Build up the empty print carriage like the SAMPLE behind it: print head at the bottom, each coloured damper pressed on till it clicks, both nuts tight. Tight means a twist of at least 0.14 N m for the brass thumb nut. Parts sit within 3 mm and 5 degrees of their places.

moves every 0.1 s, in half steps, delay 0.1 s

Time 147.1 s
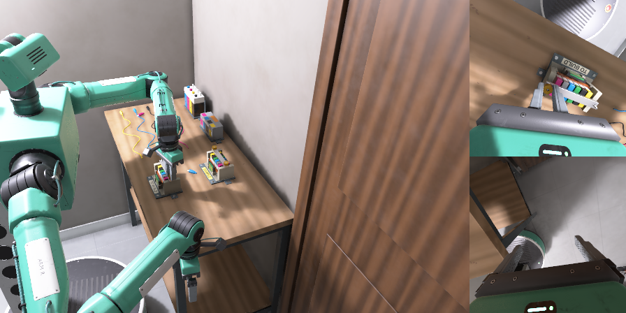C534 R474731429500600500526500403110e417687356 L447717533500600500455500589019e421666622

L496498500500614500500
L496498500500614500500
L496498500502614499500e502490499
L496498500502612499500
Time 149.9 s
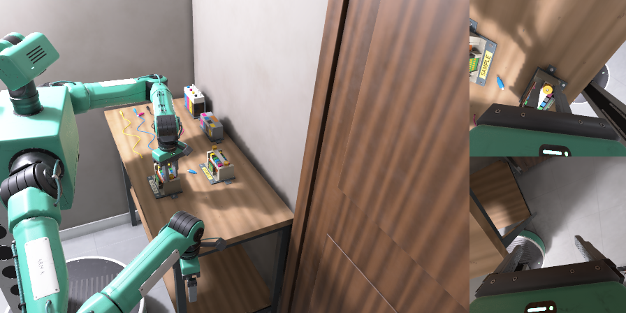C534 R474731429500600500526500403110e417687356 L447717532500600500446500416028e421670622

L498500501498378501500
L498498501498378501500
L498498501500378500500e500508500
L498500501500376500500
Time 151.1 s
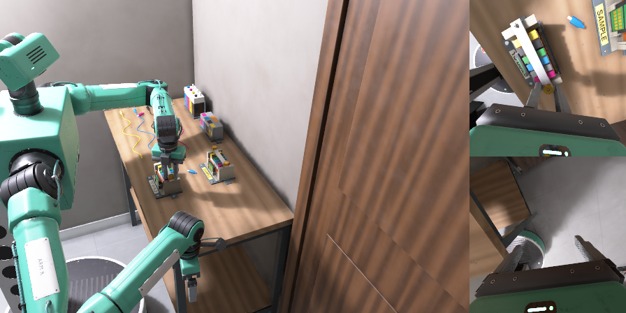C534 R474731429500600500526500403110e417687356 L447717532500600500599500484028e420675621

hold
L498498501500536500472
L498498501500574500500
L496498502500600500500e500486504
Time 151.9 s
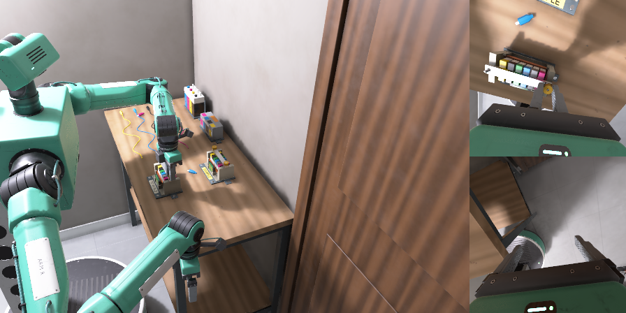C534 R474731429500600500526500403110e417687356 L447717532500600500537500407019e421672621

L498498501500614500500
L498498501499612498500e499488503
L498498501501614497500
L497498499502614499500
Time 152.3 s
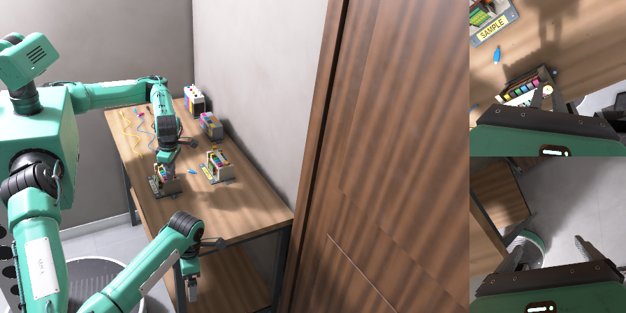C534 R474731429500600500526500403110e417687356 L447717533500600500458500409019e421670622

L497498499500614500500
L497498499500614500500
L497498499500614500500
L497498499502614499500
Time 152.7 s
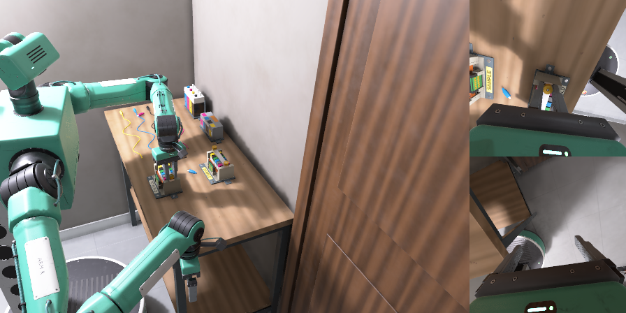C534 R474731429500600500526500403110e417687356 L447717533500600500405500469019e421669622

L497498499500612500500e501490502
L496498500500614500500
L496498500500614500500
L497498499500614500500
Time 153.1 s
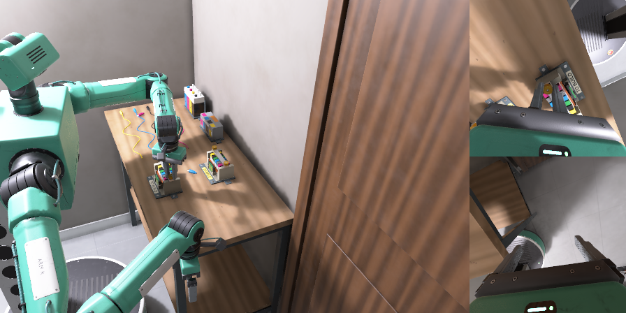C534 R474731429500600500526500403110e417687356 L447717532500600500412499547018e421667622

L497498499499614498500
L497498499499614498500
L497498499500614500500e502490499
L497498499500614500500
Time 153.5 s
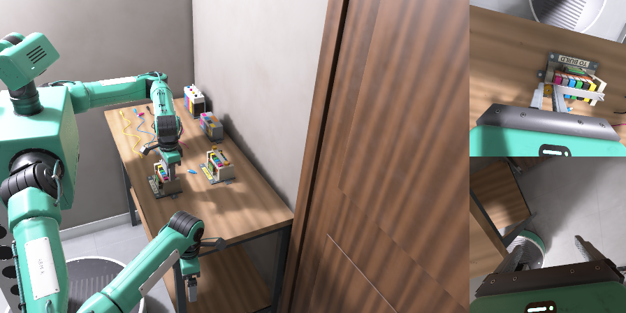C534 R474731429500600500526500403110e417687356 L447717532500600500473500596018e421666622

L497498499500614500500
L497498499499612498500
L497498499499610498500
L497498499500602500500
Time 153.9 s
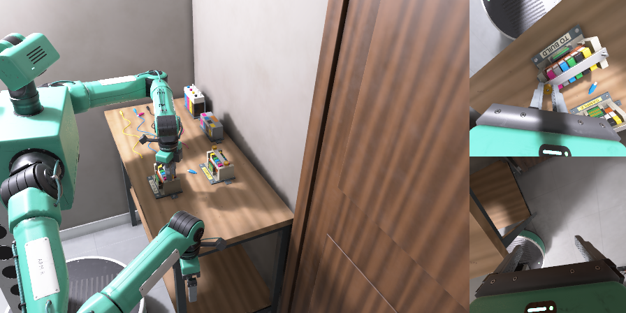C534 R474731429500600500526500403110e417687356 L447717532500600500551500586018e421665622

L497498499500586500500
L497498499500554500500e502490499
hold
hold
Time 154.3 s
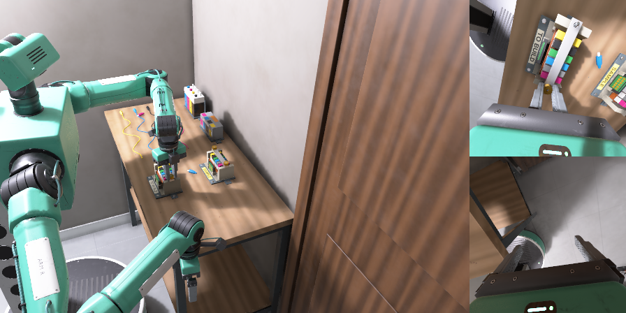C534 R474731429500600500526500403110e417687356 L447717533499600500581500558018e421664622

hold
L498498501500500500500
hold
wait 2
L497498499499460498510
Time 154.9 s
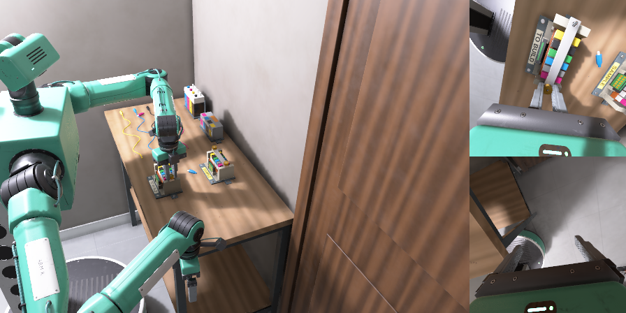C534 R474731429500600500526500403110e417687356 L447717533499600500582501558018e421664622

L497498499499420498500
L497498499500392500500
L496498502500382500500e500504500
L496498502500378500500
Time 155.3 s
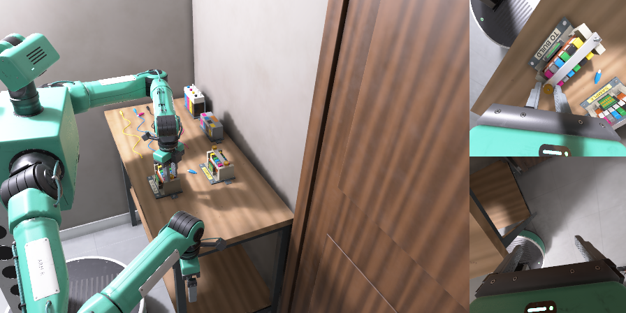C534 R474731429500600500526500403110e417687356 L447717532500600500537500593028e421665622

L496498502500378500500e499502503
L498500501498378501500
L498498501500378500500
L498500501500376500500e503504496
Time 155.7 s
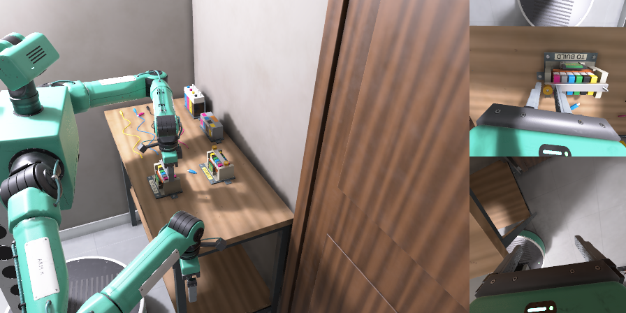C534 R474731429500600500526500403110e417687356 L447717532500600500453500588028e421666622

L498500501500376500500
L498498501500378500500
L498496501499378498500
L496500502497378499500e496508502
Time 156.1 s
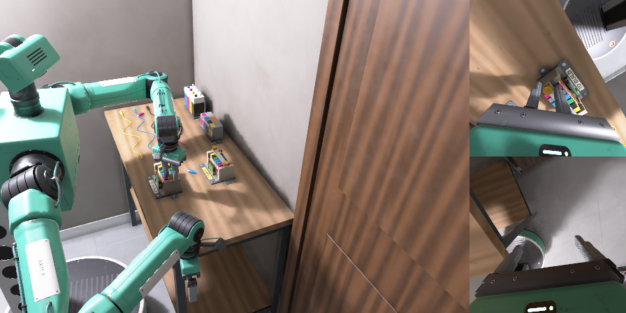C534 R474731429500600500526500403110e417688356 L447717532500600500402500520028e421667622

L496500502498378501500
L498498501498378501500
L498500501500376500500e503504496
L498498501500378500500
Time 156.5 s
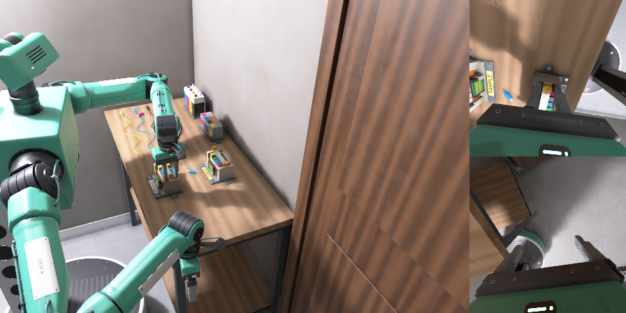C534 R474731429500600500526500403110e417687356 L447717532500600500422500438028e421668622

L498498501500378500500
L498498501498378501500
L496500502498376501500
L496500502500376500500e498510501
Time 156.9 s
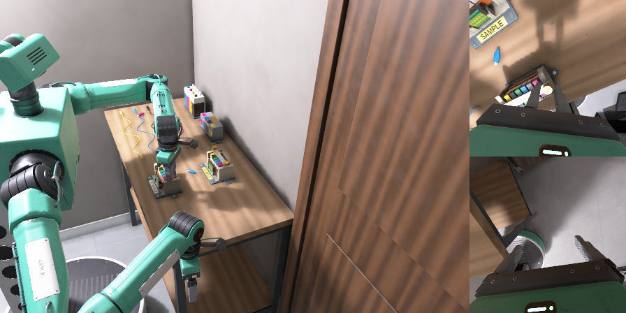C534 R474731429500600500526500403110e417687356 L447717532500600500498500400028e421671622

L498498501499378498500
L498498501499378498500e500502500
L498500501498380501500
L498498501498390501500
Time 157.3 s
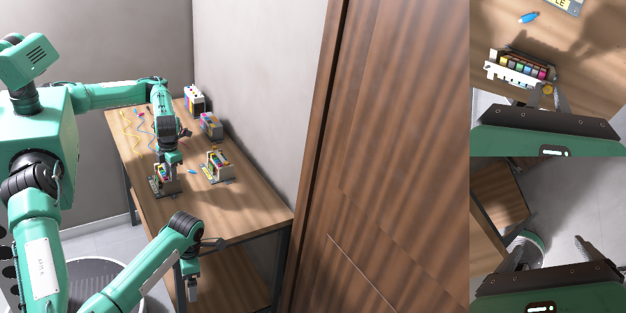C534 R474731429500600500526500403110e417687356 L447717532500600500576500435028e421672621

L498498501500408500500
L496500502500444500500
L498498501500478500500
L498498501499496498500
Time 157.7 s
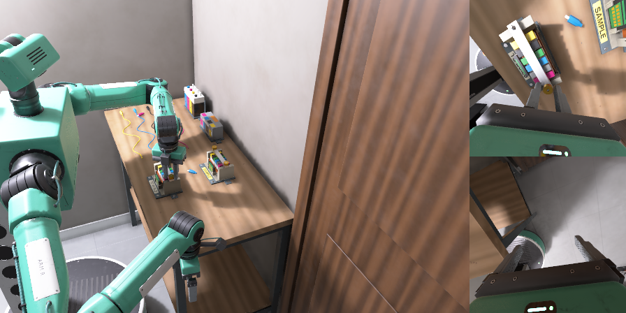C534 R474731429500600500526500403110e417687356 L447717532499600500599501483028e421673621

hold
hold
L496498502500536500472
L496498502500574500500
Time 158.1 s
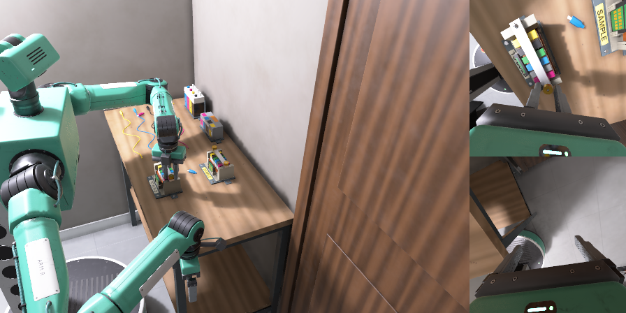C534 R474731429500600500526500403110e417687356 L447717532500600500598500482028e420673621

L498498501502598499500
L496498502502608499500e502488499
L498498501500612500500
L498498501500614500500
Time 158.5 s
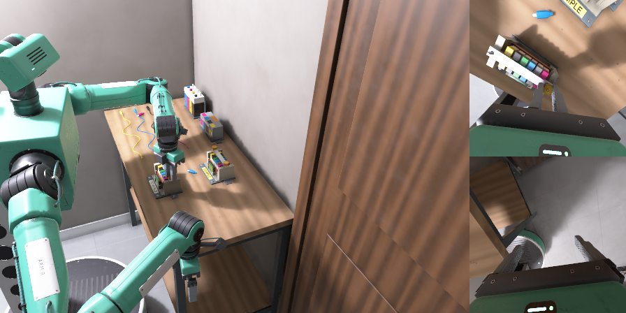C534 R474731429500600500526500403110e417687356 L447717532500600500563500422018e421671622

L498498501502614499500
L498498501502614499500
L497498499502612499500e504486498
L497498499500608500500
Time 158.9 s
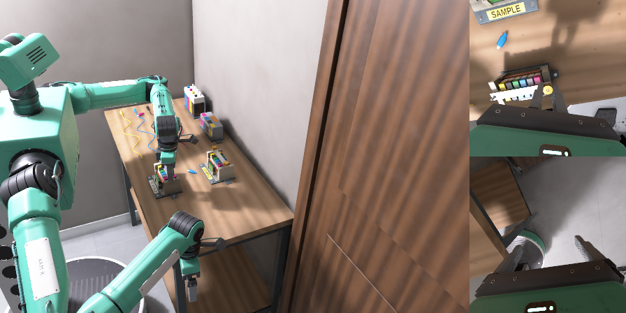C534 R474731429500600500526500403110e417687356 L447717532500600500487500401018e421670622

L497498499500584500500
L497498499500556500500
L497498499500540500500
L497498499500538500500
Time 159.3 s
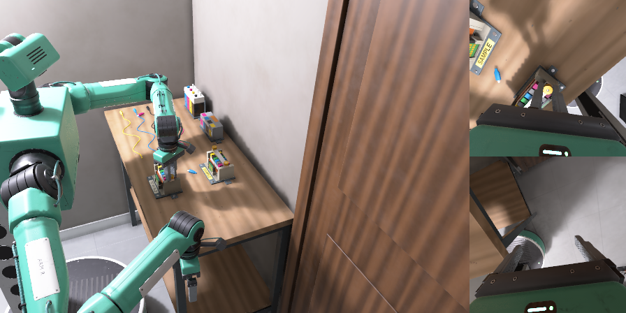C534 R474731429500600500526500403110e417687356 L447717532500600500437500422018e421669622

L497498499500538500500
L497498499500542500500
L497498499500568500500
L497498499500594500500
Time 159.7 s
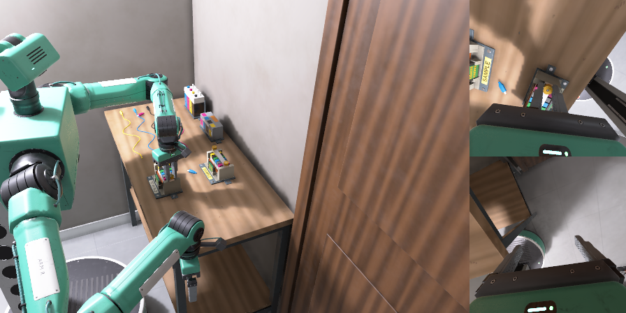C534 R474731429500600500526500403110e417687356 L447717532500600500417500445018e421668622

L497498499500608500500e502490499
L497498499500612500500
L497498499499614498500
L497498499499614498500
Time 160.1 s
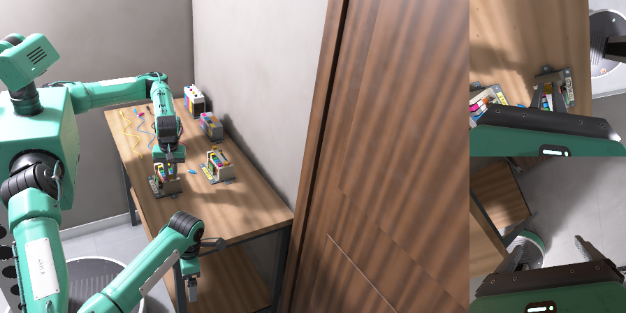C534 R474731429500600500526500403110e417687356 L447717532500600500402499519018e421667622

L497498499500614500500
L497498499500614500500
L497498499500612500500e502488499
L497498499499614498500
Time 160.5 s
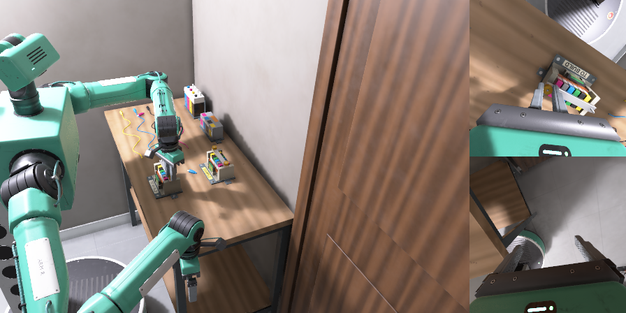C534 R474731429500600500526500403110e417687356 L447717532499600500446500584018e421665622

L497498499501614497500
L497498499502614499500
L497498499500614500500
L497498499500612500500
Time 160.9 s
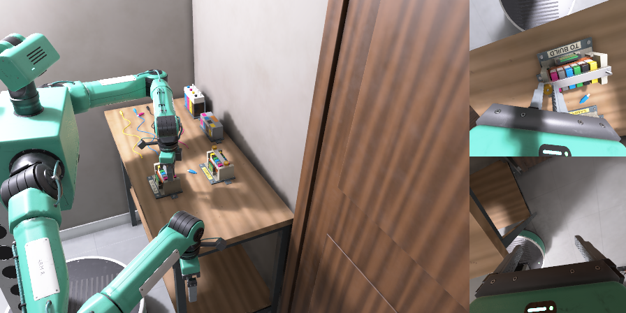C534 R474731429500600500526500403110e417687356 L447717532500600500524500597018e421664622

L497496499500602500500
L497496499500586500500
L497496499500554500500
hold
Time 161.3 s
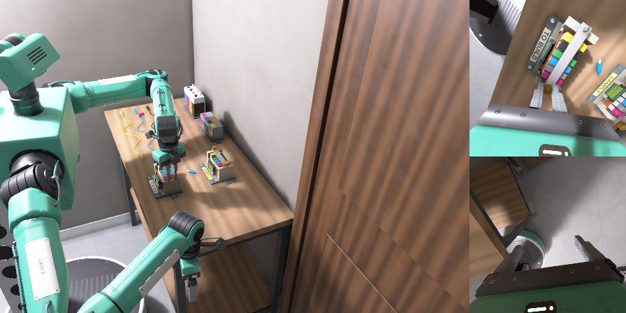C534 R474731429500600500526500403110e417687356 L447717532500600500579500561018e421664622

hold
hold
L497496499500460500510e502494499
L497496499500420500500
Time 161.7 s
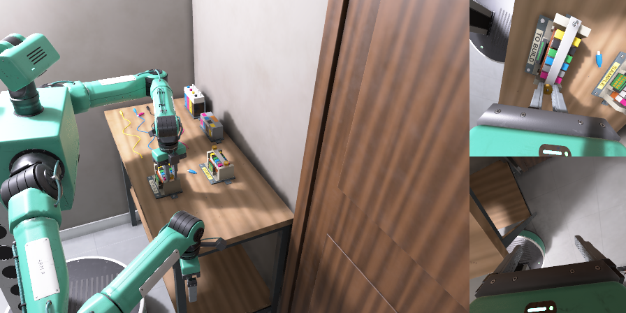C534 R474731429500600500526500403110e417687356 L447717532500600500580500559018e421664622

L496498500500392500500
L496498502497382499500
L497500504497378499500
L499500503500378500500e500504500
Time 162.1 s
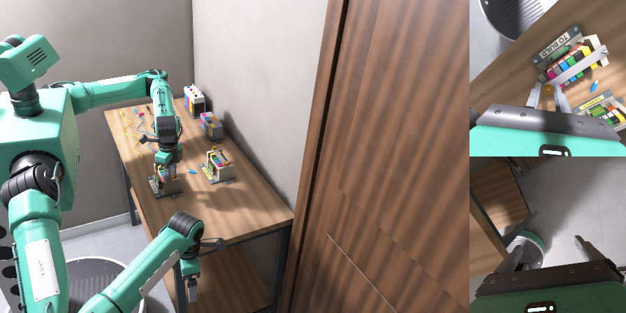C534 R474731429500600500526500403110e417688356 L447717532500600500516500599028e421665622

L498500501500378500500
L497498499500378500500
L496500502498378501500e498508501
L498498501498378501500
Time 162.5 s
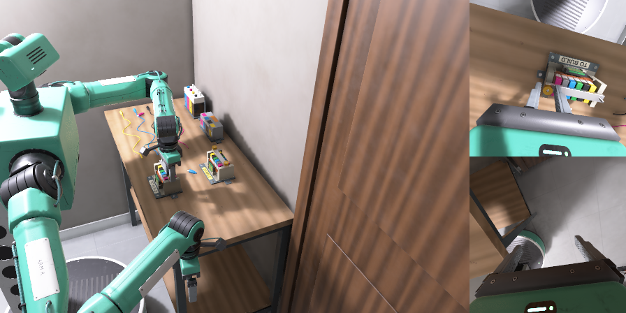C534 R474731429500600500526500403110e417687356 L447717532500600500435500576028e421666622

L498498501500376500500
L498500501500376500500e503504496
L498498501500378500500
L496498502500378500500
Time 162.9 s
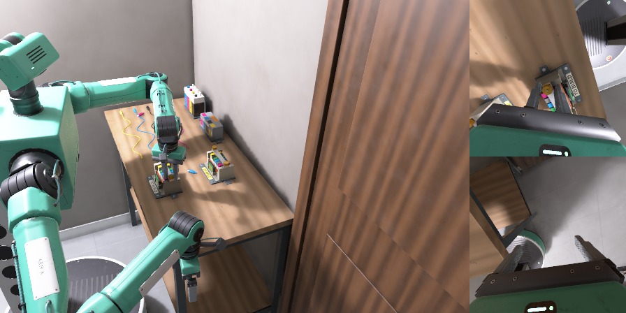C534 R474731429500600500526500403110e417688356 L447717532500600500400500498028e421667622

L496498502498378501500
L498500501497376499500
L498498501499378498500e500502500
L498500501500378500500
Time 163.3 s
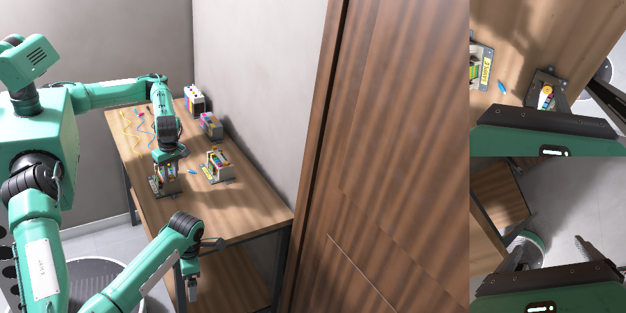C534 R474731429500600500526500403110e417687356 L447717532500600500438500422028e421669622

L498498501498378501500
L498498501498378501500
L496500502498378501500
L496500502500378500500e501504497
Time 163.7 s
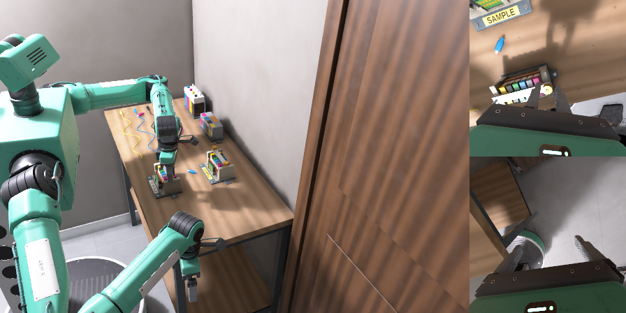C534 R474731429500600500526500403110e417687356 L447717532500600500520500402028e421671622

L498498501500378500500
L498498501499380498500
L498500501497390499500
L496500502498406501500
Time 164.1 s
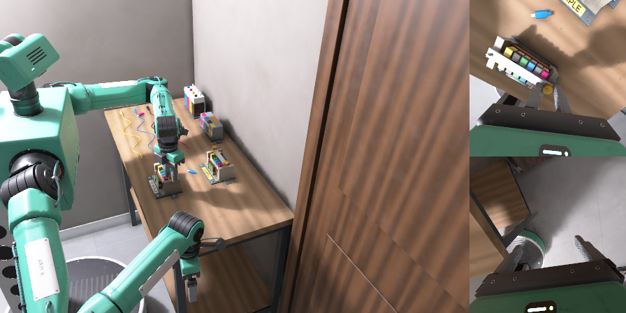C534 R474731429500600500526500403110e417687356 L447717532500600500587500451028e421673621

L496498502500442500500
L497498499
L497498499500496500500
L498498501
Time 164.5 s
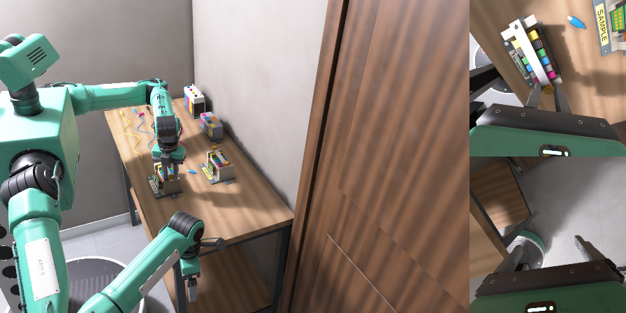C534 R474731429500600500526500403110e417687356 L447717532500600500599500483028e421674621

hold
L498498501499506498472
L498500501499536498500e499492503
L498500501500572500500
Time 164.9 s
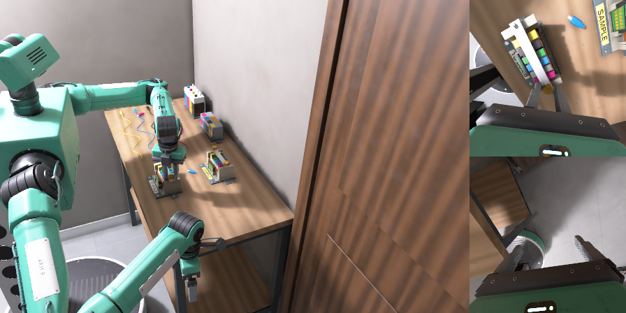C534 R474731429500600500526500403110e417687356 L447717532500600500598500480020e420673621

L496500502502598499500
L496500502502608499500
L498498501500612500500
L498498501500612500500
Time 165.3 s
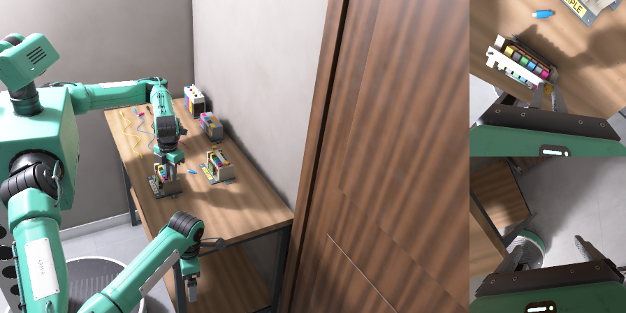C534 R474731429500600500526500403110e417687356 L447717532500600500563500422018e421672622

L498498501500614500500
L498498501502614499500e503484501
L498498501502614499500
L498498501502608499500
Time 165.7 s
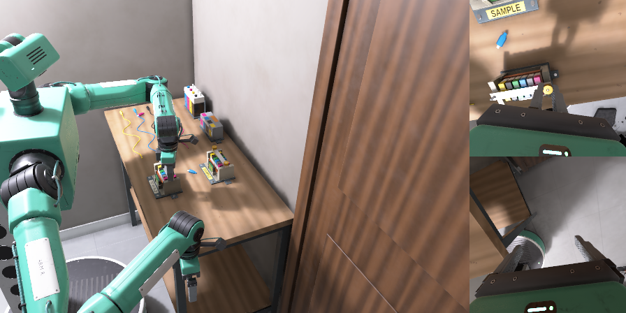C534 R474731429500600500526500403110e417688356 L447717532500600500487500401018e421669622

L497498499500584500500
L497498499500556500500
L497498499500542500500
L497498499500538500500
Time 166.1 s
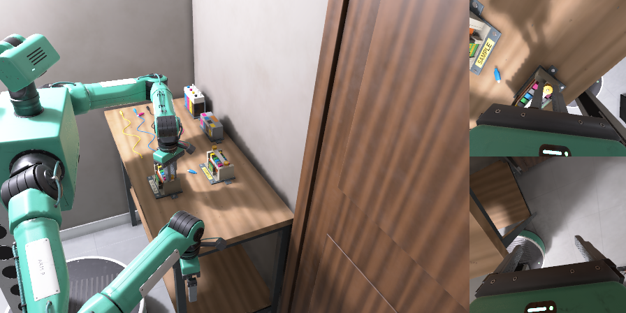C534 R474731429500600500526500403110e417688356 L447717533500600500437500422018e421669622

L497498499500538500500
L497498499499542498500
L497498499499566498500
L497498499500594500500e503490496
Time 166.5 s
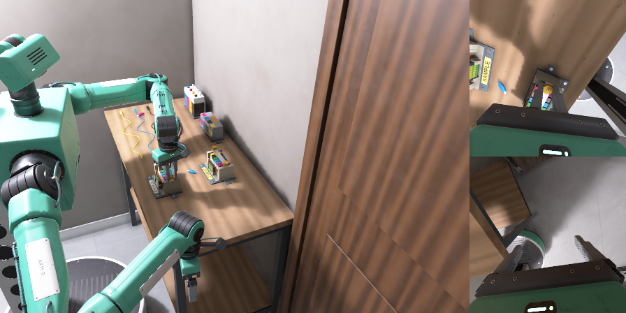C534 R474731429500600500526500403110e417688356 L447717533500600500417500444018e421668622

L497498499500610500500
L497498499500610500500
L497498499500584500500
L496498497499556498500
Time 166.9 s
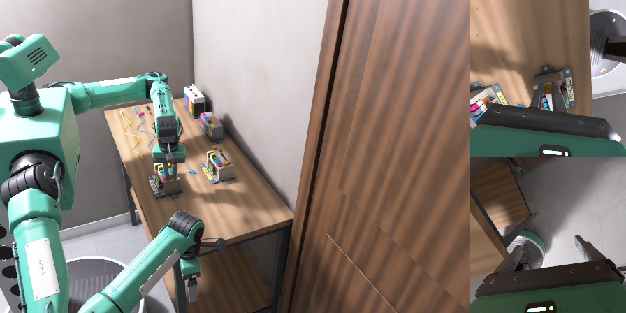C534 R474731429500600500526500403110e417687356 L447717533500600500401499515018e421667622

L496498497499540498500
L496498497499538498500
L496498497500538500500
L496498497500538500500
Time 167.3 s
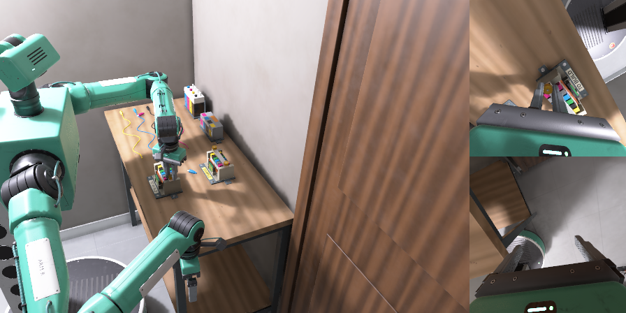C534 R474731429500600500526500403110e417687356 L447717533500600500410500544018e421667622

L496498497500538500500
L496498500500538500500
L498498501500494500500
hold
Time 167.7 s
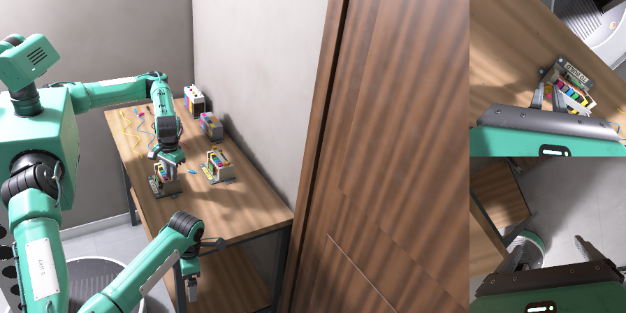C534 R474731429500600500526500403110e417687356 L447717533500600501421499561018e421667622

hold
hold
hold
L498498501500512500500
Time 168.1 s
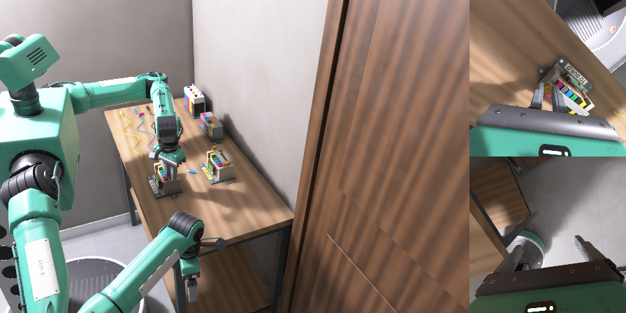C534 R474731429500600500526500403110e417688356 L447717533500600501418499557018e421667622

L498498501500526500500
L498498501500522500500
hold
hold
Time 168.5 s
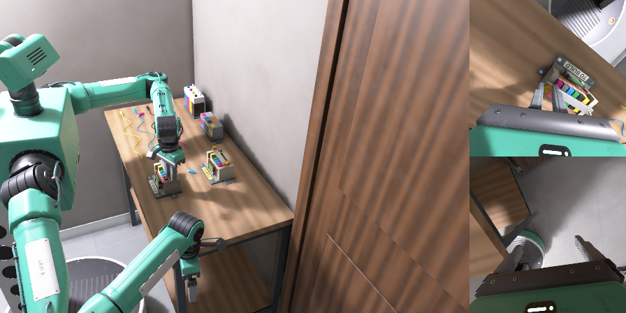C534 R474731429500600500526500403110e417688356 L447717533500600501425499566018e421667622

L498498501500510500500
L498498501500516500500
L498498501499514498500
hold
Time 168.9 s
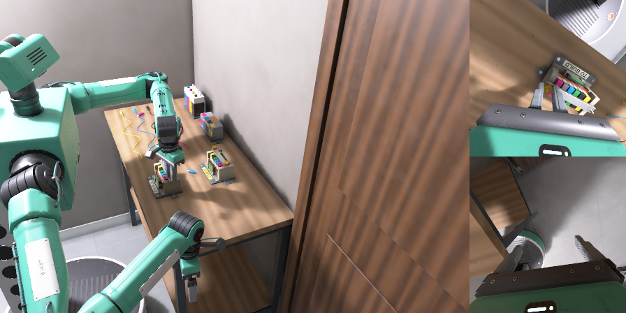C534 R474731429500600500526500403110e417688356 L447717533500600501430499571018e421667622

hold
L498498501500502500516
hold
hold
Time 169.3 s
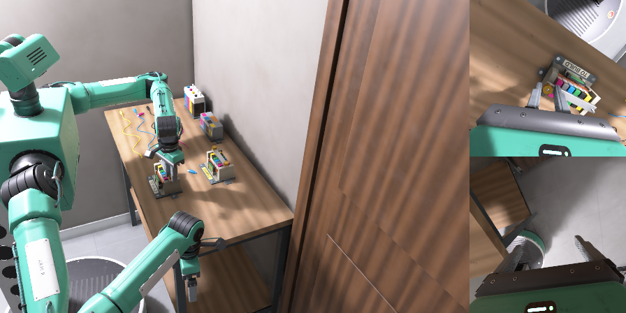C534 R474731429500600500526500403110e417688356 L447717533500600501430499572034e421667622

hold
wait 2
L498476508499496498500
L495454521499492498500
L493452551497480499500
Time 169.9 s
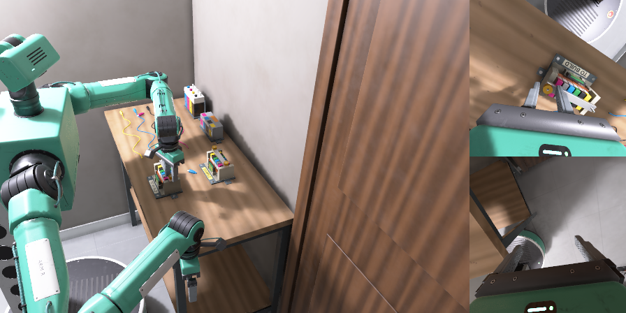C534 R474731429500600500526500403110e417688356 L447714533500600500429500571034e420664623

L490468580498470501500
L486484602500462500500e430488573
L485492608500460500500e421490573
L484496615500456500500e411496572
